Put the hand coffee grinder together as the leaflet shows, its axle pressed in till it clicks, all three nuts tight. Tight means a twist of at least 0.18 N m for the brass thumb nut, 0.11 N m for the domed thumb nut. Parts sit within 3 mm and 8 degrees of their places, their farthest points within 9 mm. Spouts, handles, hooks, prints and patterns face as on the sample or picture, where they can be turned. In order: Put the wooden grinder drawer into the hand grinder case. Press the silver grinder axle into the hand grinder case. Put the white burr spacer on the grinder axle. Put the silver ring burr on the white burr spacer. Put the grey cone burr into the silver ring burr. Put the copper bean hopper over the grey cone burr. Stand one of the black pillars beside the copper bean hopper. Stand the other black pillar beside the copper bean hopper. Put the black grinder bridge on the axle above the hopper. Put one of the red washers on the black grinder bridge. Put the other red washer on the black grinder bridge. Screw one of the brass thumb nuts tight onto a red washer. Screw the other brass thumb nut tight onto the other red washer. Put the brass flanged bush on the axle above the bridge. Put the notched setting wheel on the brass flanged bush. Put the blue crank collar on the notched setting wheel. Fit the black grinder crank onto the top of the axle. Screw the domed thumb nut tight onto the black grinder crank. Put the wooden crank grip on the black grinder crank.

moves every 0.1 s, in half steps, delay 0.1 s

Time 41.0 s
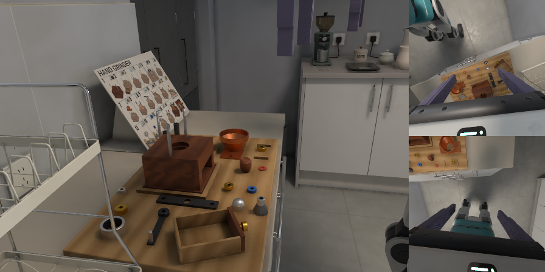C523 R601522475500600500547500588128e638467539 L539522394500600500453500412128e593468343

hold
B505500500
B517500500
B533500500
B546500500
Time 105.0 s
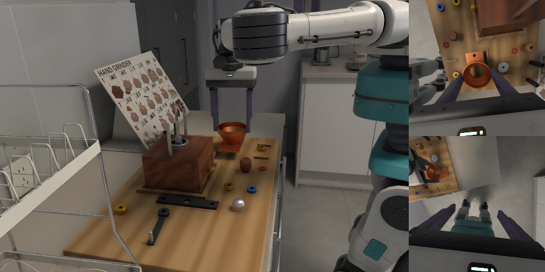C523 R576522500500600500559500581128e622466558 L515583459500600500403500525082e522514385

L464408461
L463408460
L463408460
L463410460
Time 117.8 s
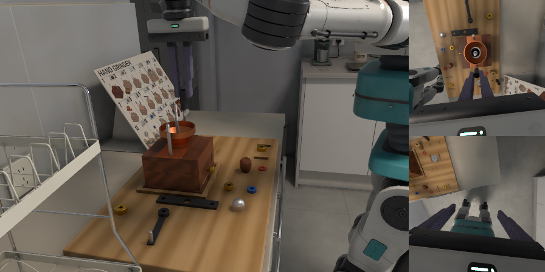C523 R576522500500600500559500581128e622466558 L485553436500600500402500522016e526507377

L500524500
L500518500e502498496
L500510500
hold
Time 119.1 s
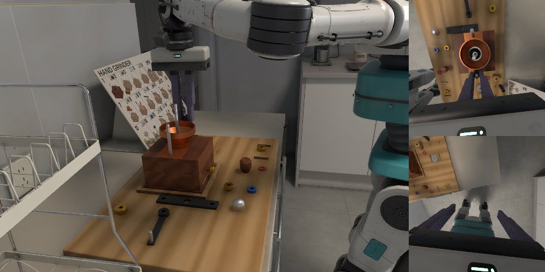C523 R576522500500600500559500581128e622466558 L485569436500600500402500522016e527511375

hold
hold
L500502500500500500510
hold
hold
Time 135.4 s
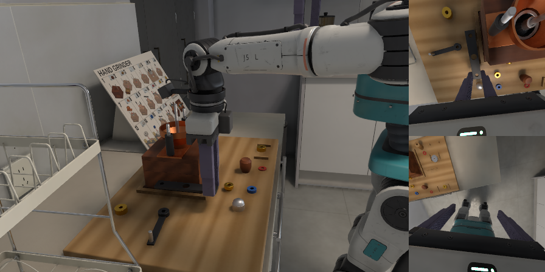C523 R576522500500600500559500581128e622467558 L499590391500600500526500596025e559515346

hold
hold
L500488500
L499474503498498501500
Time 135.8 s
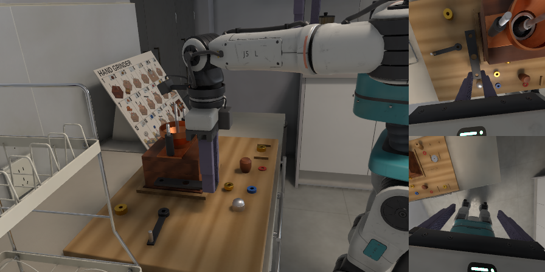C523 R576522500500600500559500581128e622467558 L499588391500600500526500596025e559515346

L497456511498492501500
L494442518500484500500
L493436526502474499500
L489438531500466500500
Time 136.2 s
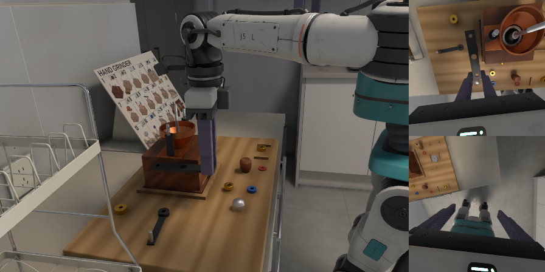C523 R576522500500600500559500581128e622467558 L498578394500600500518500598025e558515346

L488442534500464500500
L489442535500464500500
L488442538500464500500
L488444538500464500500
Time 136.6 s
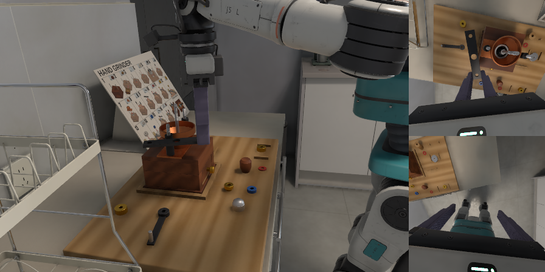C523 R576522500500600500559500581128e622467558 L496564401500600500490500600025e551514350

L487452536500464500500
L489460535500466500500
L488470534500464500500
L488476534501464502500
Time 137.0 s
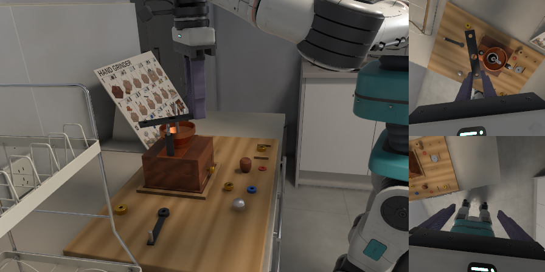C523 R576522500500600500559500581128e622467558 L494555408500600500467500594025e542512356

L489478535501464502500
L487482536500464500500e474484530
L487486536500464500500e476484527
L489488535499464503500
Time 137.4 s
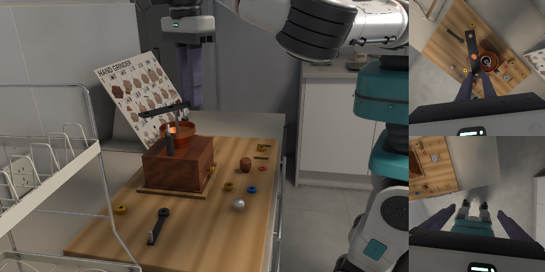C523 R576522500500600500559500581128e622467558 L491550417500600500439500580025e537509362

L491494534498466501500
L489496535500466500500
L487496536501464502500
L489496535501464502500
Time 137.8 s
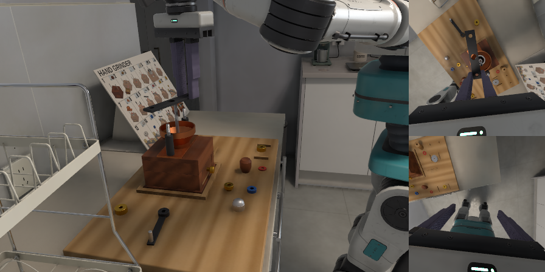C523 R576522500500600500559500581128e622467558 L488549425500600500420500560025e532507368

L489496535500464500500
L489498535500464500500
L490498530500470500500
L492498524500476500500
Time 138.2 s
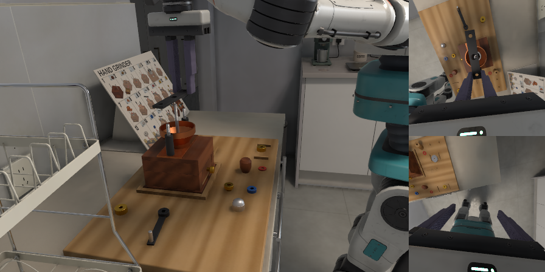C523 R576522500500600500559500581128e622467558 L486548432500600500407500537025e528506374

L495502515501484502500
L497506507501492502500
L499508503500496500500
L498508501
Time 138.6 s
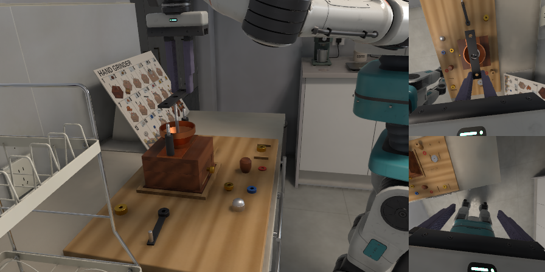C523 R576522500500600500559500581128e622467558 L485549435500600500404499527025e526506377

hold
hold
L502500499
hold
hold
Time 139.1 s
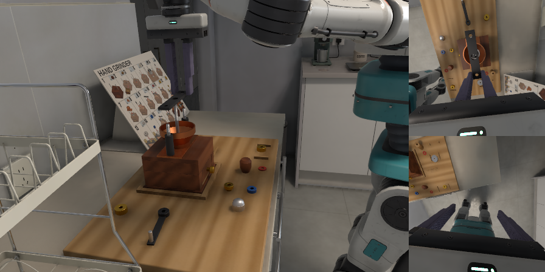C523 R576522500500600500559500581128e622467558 L485550435500600500404500526025e526506377

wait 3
L500502500
L502510499
L502520499497500499500
L500526500
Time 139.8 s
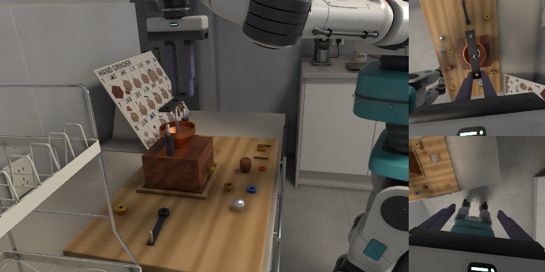C523 R576522500500600500559500581128e622467558 L485552435500600500404500526025e526506376

L498530501
L500526500
L502518499e505500492
L500514500e502496496
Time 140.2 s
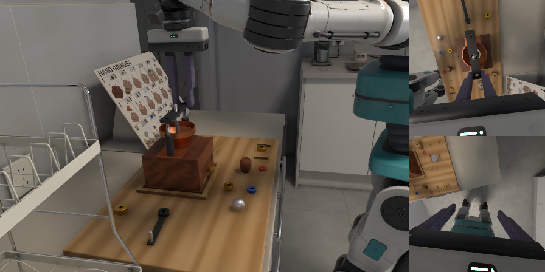C523 R576522500500600500559500581128e622467558 L485558435500600499404500526025e526508376

L500514500
L500522500
L500528500
L500524500
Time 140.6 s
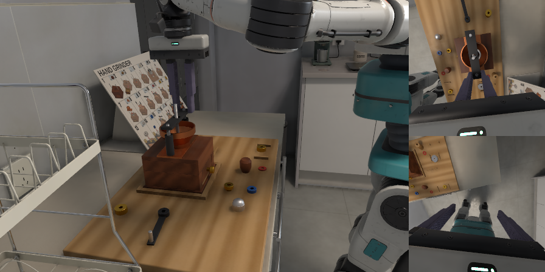C523 R576522500500600500559500581128e622466558 L485562435500600499404500526025e527508375

L500516500
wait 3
L500502500500500500510
hold
hold
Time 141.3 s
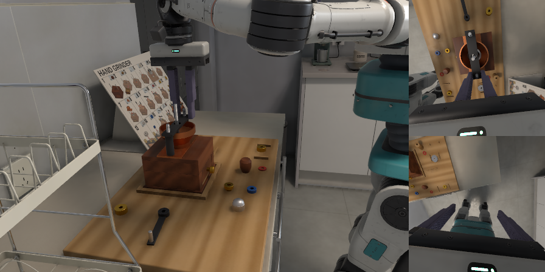C523 R576522500500600500559500581128e622466558 L485565435500600499404500526025e527509375

hold
hold
hold
L500492500
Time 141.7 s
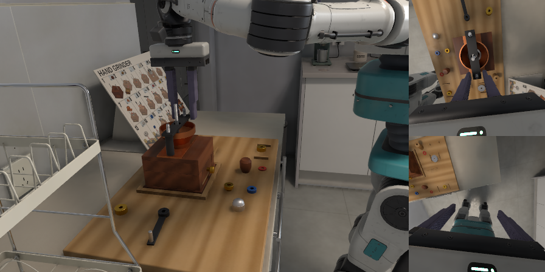C523 R576522500500600500559500581128e622466558 L485565435500600499404500526035e527509375

L500480500
L498466501
L498456504
L498460508500496500494
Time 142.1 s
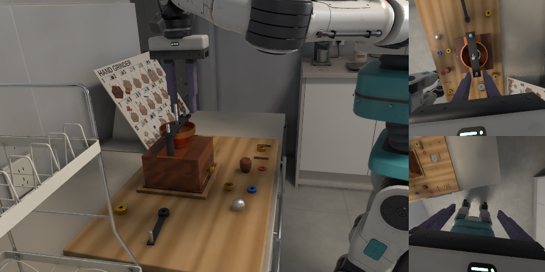C523 R576522500500600500559500581128e622466558 L485560435500600499404500526035e527508375

L499478510500486500500
L497492511500476500500
L493496516500470500500
L493500519500466500500
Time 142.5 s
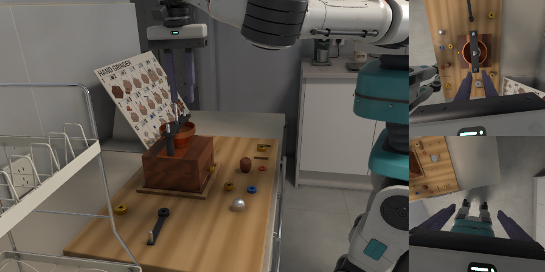C523 R576522500500600500559500581128e622466558 L484556438500600499401500514029e526507378

L494504520500464500500
L494514520500464500500
L493526523500464500500e494500513
L492538524500464500500e494502513
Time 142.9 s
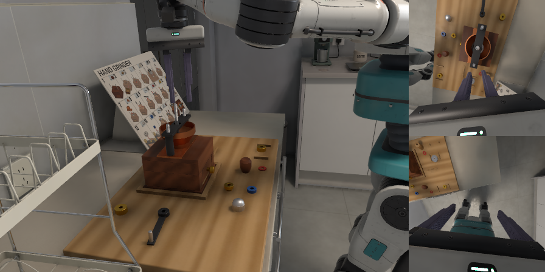C523 R576522500500600500559500581128e622466558 L483558442500600499401500486029e524507381

L492544524501464502500e492508514
L493548523500464500500e494510513
L493546523500464500500
L493546523501464502500
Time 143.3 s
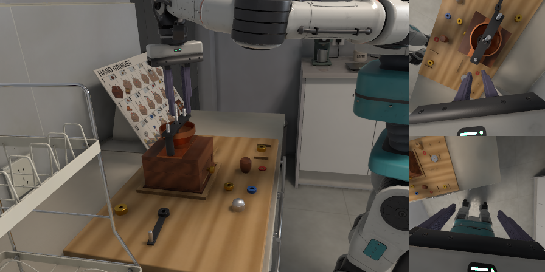C523 R576522500500600500559500581128e622467558 L481567447501600499408500460029e522508385

L492548521501466502500
L492546521500466500500
L493546523500464500500
L493546523500464500500
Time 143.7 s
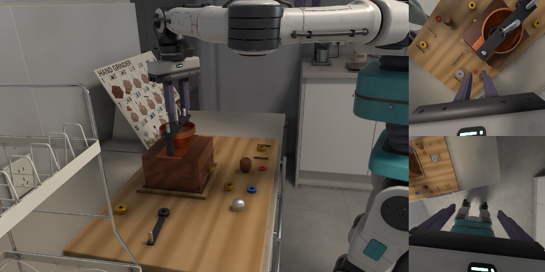C523 R576522500500600500559500581128e622467558 L479578452500600499423500437029e520511389

L494544520501466502500
L494540518501472502500
L496534512502480499500
L498530508502488499500
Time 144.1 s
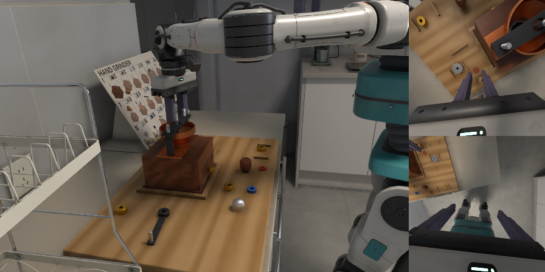C523 R576522500500600500559500581128e622467558 L478587457500600500440500420029e519515393

L499532503
L500526500
L500516500
L498508501
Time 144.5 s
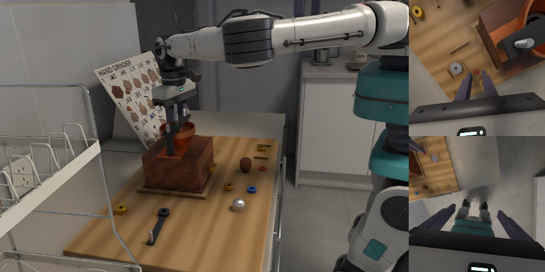C523 R576522500500600500559500581128e622467558 L478593457501600500443501418029e518517395

hold
hold
hold
L500508500
L500516500499500503500
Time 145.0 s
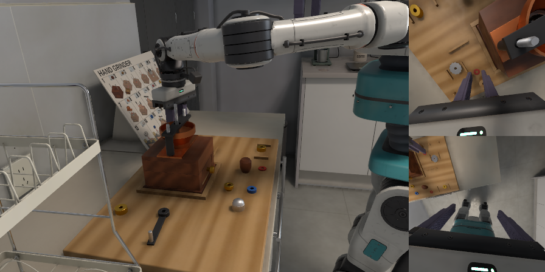C523 R576522500500600500559500581128e622467558 L478594457501600500442501418029e518518395

L500524500
L502524499
L500520500e499500503
L500514500
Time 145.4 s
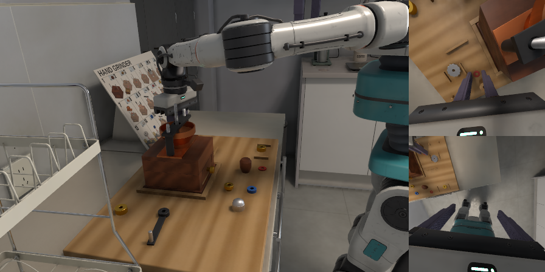C523 R576522500500600500559500581128e622467558 L478599457500600500442500418029e519519395

hold
hold
L500500500500500500471
hold
hold
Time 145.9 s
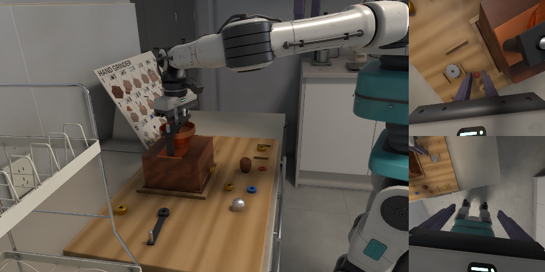C523 R576522500500600500559500581128e622467558 L478600457499600500442500418029e518519395

hold
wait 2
L500498500
L500488500
L500472500
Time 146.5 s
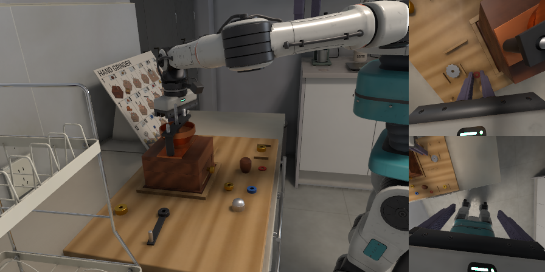C523 R576522500500600500559500581128e622467558 L478600457499600500442500418020e518519395

L501448497
L502428492
L504414481
L506408472
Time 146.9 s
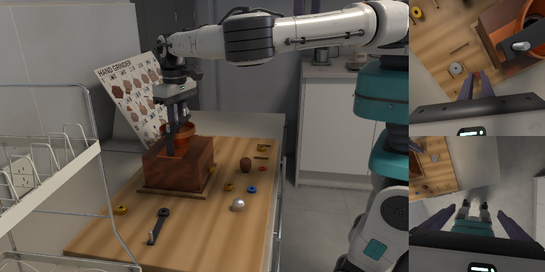C523 R576522500500600500559500581128e622467558 L478589456499600500442499418020e519516393

L508404464e511464472
L511404460
L512408455
L513416449
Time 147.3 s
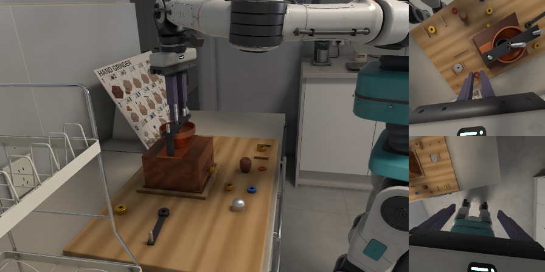C523 R576522500500600500559500581128e622467558 L480568449499600500442500418020e521509386

L511434450
L510452456
L505476471
L503494486
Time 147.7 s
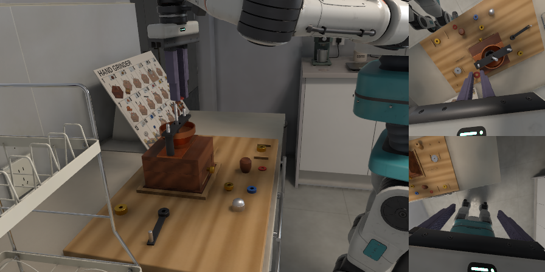C523 R576522500500600500559500581128e622467558 L483553439499600500442500418020e525506379

L501506494
L499508498
L500506500
hold
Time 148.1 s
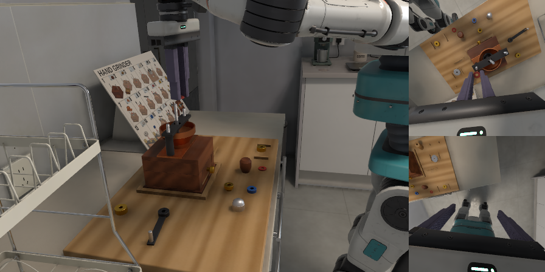C523 R576522500500600500559500581128e622467558 L483553437499600500442500418020e526506378

hold
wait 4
L502506496
L507510493
L509512492
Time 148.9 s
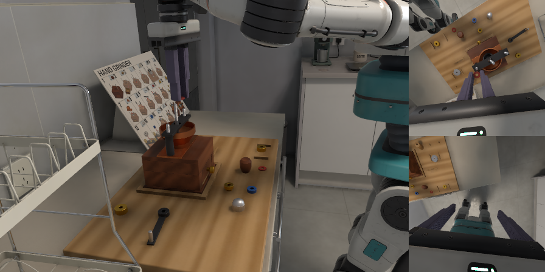C523 R576522500500600500559500581128e622467558 L483554436499600500442500418020e526506378

L510512494
L505514497501500497500
L502514499
L500514500
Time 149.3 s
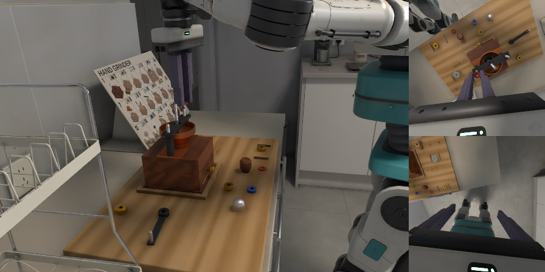C523 R576522500500600500559500581128e622467558 L485557435500600500443500418020e527507375

L500514500
L500520500
L500524500
L500522500
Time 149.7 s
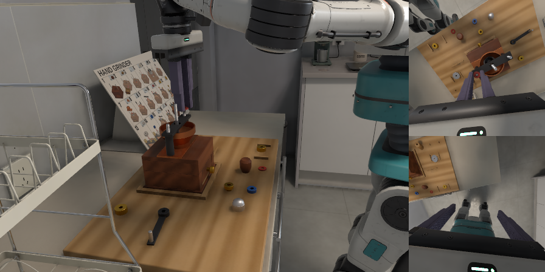C523 R576522500500600500559500581128e622467558 L485560435501600500442500418020e527508375

L500516500
L500508500
hold
hold
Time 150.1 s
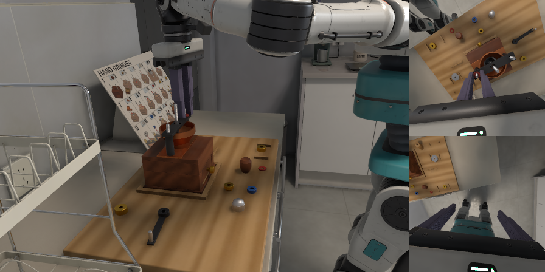C523 R576522500500600500559500581128e622467558 L485564435501600500442500418020e527509375

L500502500500500500511
hold
hold
hold
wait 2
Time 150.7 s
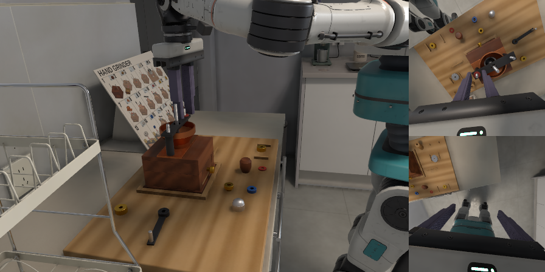C523 R576522500500600500559500581128e622467558 L485564435500600500442500418031e527509374

L500494500
L500482500
L502468499500500500507
L509460499e502486499
L524468497500498500500e506488491
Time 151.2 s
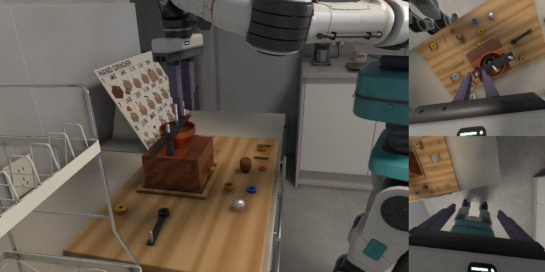C523 R576522500500600500559500581128e622467558 L485560435500600500442500418031e527509375

L543488494500496500500e516498476
L560514491500496500500e522506467
L570538491500494500500
L576556490500494500500
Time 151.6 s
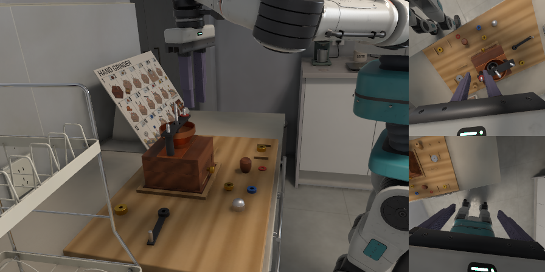C523 R576522500500600500559500581128e622467558 L494558434500600500444500417038e530508370

L581564490499494498500
L582566489501494497500
L584568490502494499500
L581566490500494500500
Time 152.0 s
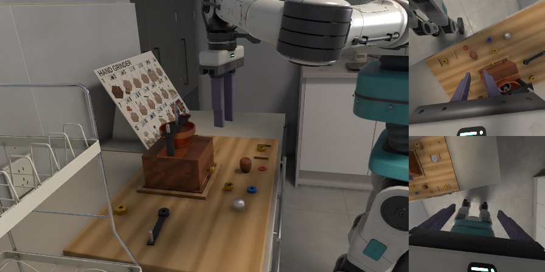C523 R576522500500600500559500581128e622467558 L511571431500600500448500414038e537512361

L579562491499492498500
L568556493501494497500
L551548494502496499500
L530542495
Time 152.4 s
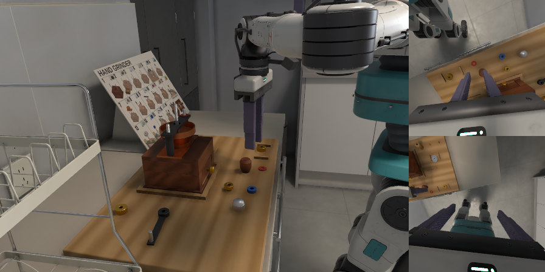C523 R576522500500600500559500581128e622467558 L528585429500600500453499412038e543514356

L512536497
L502528499
L500518500
L500508500
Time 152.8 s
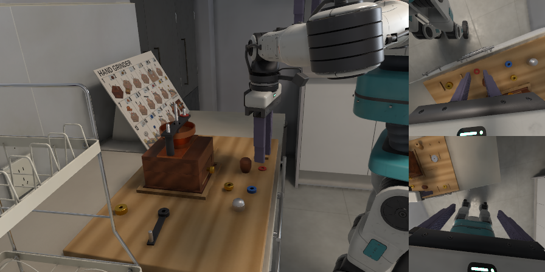C523 R576522500500600500559500581128e622467558 L532593429500600500453500411038e544515355

L498502501
hold
hold
hold
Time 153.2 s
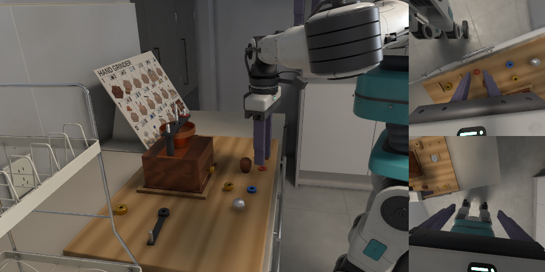C523 R576522500500600500559500581128e622467558 L532594429500600500453500412038e544515355

L500508500
L500518500
L498524501
L500524500
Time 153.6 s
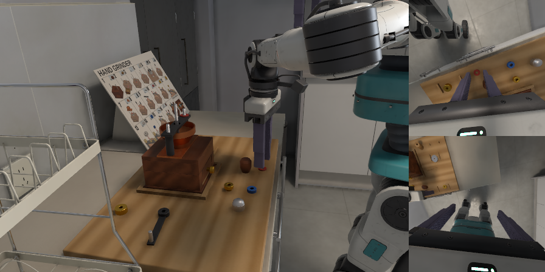C523 R576522500500600500559500581128e622467558 L532596429500600500453500412038e543515356

L500518500
L500512500
L500506500
hold
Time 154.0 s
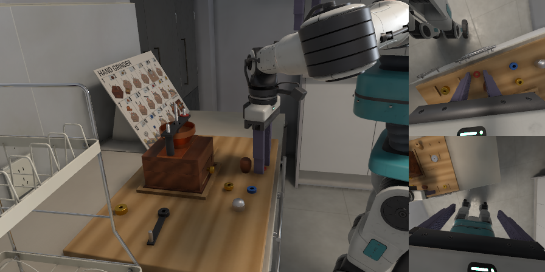C523 R576522500500600500559500581128e622467558 L532600429500600500453500411038e543515356

L500500500
L500500500500500500462
hold
hold
hold
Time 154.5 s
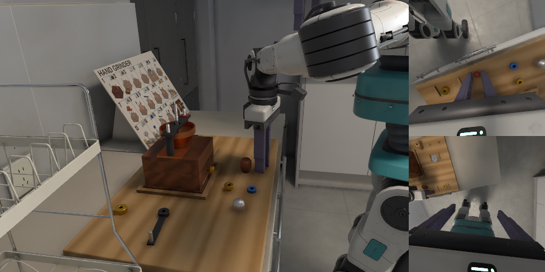C523 R576522500500600500559500581128e622467558 L532600429500600500453500411021e543516356

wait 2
L500494500
L500482500
L497462499
L492440498
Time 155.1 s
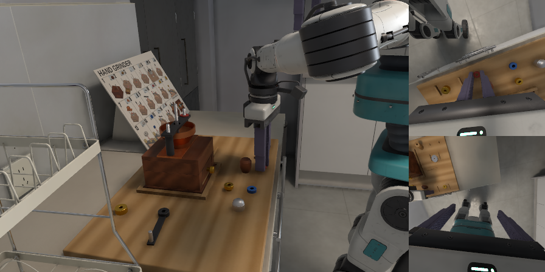C523 R576522500500600500559500581128e622467558 L532598429500600500453500412020e543515356

L478430490499496498500
L457430484499490498500
L440434479500486500500
L430436475498486501500
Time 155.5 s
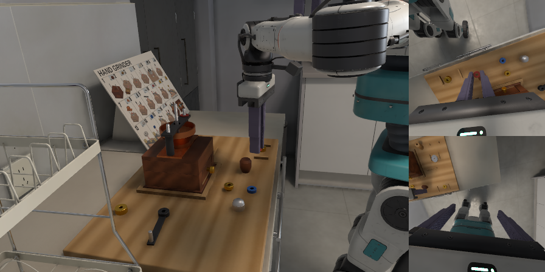C523 R576522500500600500559500581128e622467558 L527584427500600500457500410020e545514354

L425436474498486501500
L425436474500484500500
L424436472500484500500
L424436472498486501500
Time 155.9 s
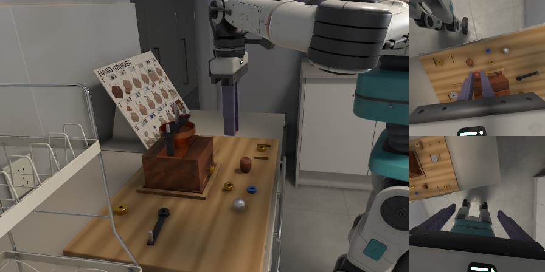C523 R576522500500600500559500581128e622467558 L511570422501600500467501406020e544513355

L425438474498486501500
L425438474498484501500
L425446474498486501500e473482529
L427462475499486503500e476480529
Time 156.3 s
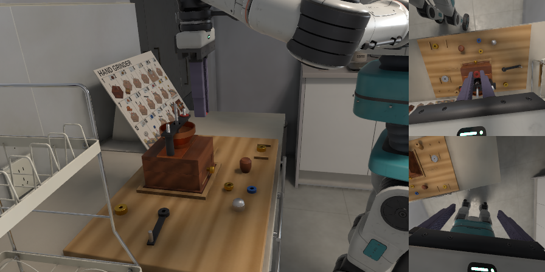C523 R576522500500600500559500581128e622467558 L494556416501600500478501402020e539511360

L431482477499486503500
L436500476499486503500
L449510482498490501500
L470514490
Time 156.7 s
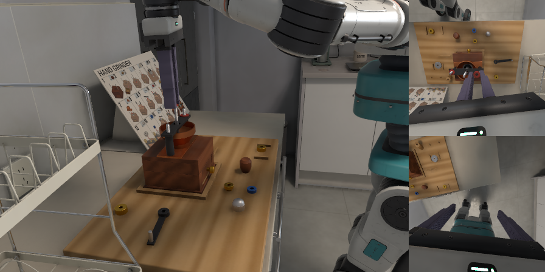C523 R576522500500600500559500581128e622467558 L479550410501600501489501401020e534508366

L485514495499498503500
L496510498
L500508500
hold
